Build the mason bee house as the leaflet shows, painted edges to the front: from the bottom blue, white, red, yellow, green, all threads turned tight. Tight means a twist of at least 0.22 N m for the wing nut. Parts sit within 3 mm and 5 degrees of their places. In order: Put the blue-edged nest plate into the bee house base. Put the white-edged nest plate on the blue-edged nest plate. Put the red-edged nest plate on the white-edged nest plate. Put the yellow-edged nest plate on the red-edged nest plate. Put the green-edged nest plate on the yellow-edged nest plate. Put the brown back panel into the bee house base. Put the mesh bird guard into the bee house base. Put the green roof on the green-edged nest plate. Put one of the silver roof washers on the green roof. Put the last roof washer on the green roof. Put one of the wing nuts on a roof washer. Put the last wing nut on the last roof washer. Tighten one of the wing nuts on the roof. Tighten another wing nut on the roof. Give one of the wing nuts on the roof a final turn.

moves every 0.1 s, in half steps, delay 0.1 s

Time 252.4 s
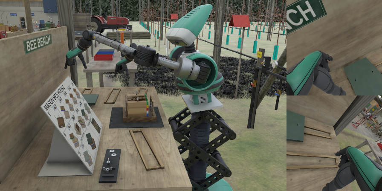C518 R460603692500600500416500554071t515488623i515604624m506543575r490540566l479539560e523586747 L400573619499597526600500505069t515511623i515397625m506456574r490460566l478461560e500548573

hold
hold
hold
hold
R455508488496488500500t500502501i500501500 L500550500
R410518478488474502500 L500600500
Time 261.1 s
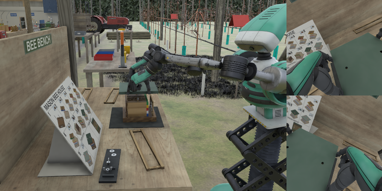C518 R489594612500597476400499497064t510492622i515599625m506543575r490540566l479539560e581581663 L492594563497597525600500510065t512510623i515403626m506456574r490460566l478461560e588551506

Ri510490502 Li509507502
Rt509502501
Lt510497501
hold
Lt510497501
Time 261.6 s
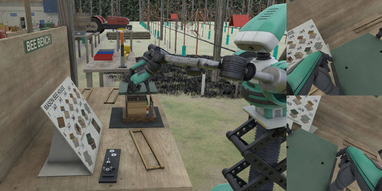C518 R488594612500597476400500497064t510492623i515599625m506543575r490540566l479539560e580581663 L491594564498597525600500510064t512509623i515403626m506456574r490460566l478461560e588551506

Ri511490503
Li509507502
hold
Li509506502
hold
hold
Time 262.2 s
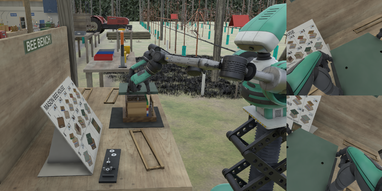C518 R488594612500597476400500497064t510492623i515599626m506543575r490540566l479539560e581581663 L491594564498597525600500510064t511509623i515403626m506456574r490460566l478461560e588551506

Li509505501
hold
R507496475 L506496525i509504501
R505506474t509501500 L506506525i509505502
R503518473495490502500 L506516525502504501500
R501520474 L505520524
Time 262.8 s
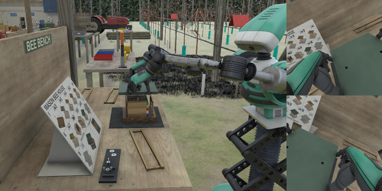C518 R488596612500597476400500497064t510492622i515599626m506543575r490540566l479539560e581582663 L491596564498597524600500510064t511509623i515402626m506456574r490460566l478461560e587551506

R502516475497490501500t509501501 L504516526503504503500
R505508474497490501500 L505508524i510505501
Li510504501
R507496475i510491502 Li510503501
Li510505502
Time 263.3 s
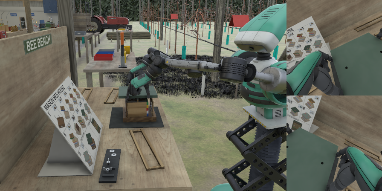C518 R487599612500597475400499496064t511492623i515599626m506543575r490540566l479539560e581584663 L491599563496597524599501511065t511509623i515402626m506456574r490460566l478461560e587552505

Li510504501
Li509505501
hold
Li509505502
R507498475 L506500527i509506502
R506502476498490499500 L507504527504504500500i509507502
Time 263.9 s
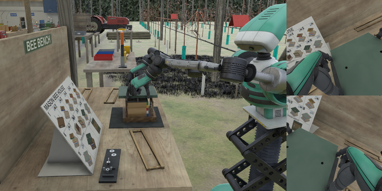C518 R487600612500597475400499495064t511492623i515599626m506543575r490540566l479539560e581584663 L491599563496597524599501511064t511509623i515402626m506456574r490460566l478461560e587552505

R506506476 L507508527i509508502
R507508475 L506508525
R507508475 L505508524
R507508475 L505508524i509508502
R507504475 L506504527
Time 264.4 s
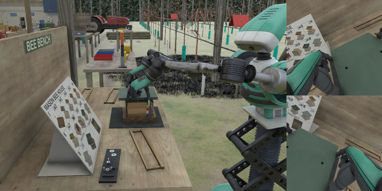C518 R487603612501597476400499495064t511492623i515599626m506543575r490540566l479539560e581585663 L491603563497597524599500512064t511509623i515403626m506456574r490460566l478461560e587553505

L506500527
hold
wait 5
R505496474
R505500474496492500500 L504496526
R505504474495492502500 L504500526501506503500
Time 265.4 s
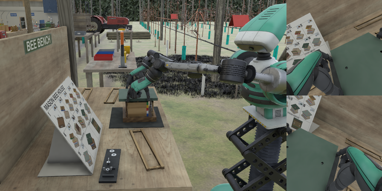C518 R486603612501597475400499495064t511492623i515599626m506543575r490540566l479539560e581585663 L491603563497597524599500512065t511509623i515403626m506456574r490460566l478461560e587554505

R507504475 L504502526
R507504475 L506504527
R507504475 L506504525
R507504475 L506504525
R500498500500500500500 L500498500500500500500
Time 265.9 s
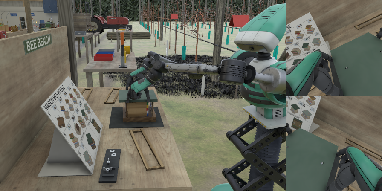C518 R487606612500597475400499495064t511492623i515599626m506543575r490540566l479539560e582587664 L491605563496597523599501512065t511509623i515403626m506456574r490460566l478461560e587554505

Ri509490502
Rt506501500i507492502 Li507506501
Lt507497501i505505501
Lt506497501i504505501
Ri504495501 Li503505501
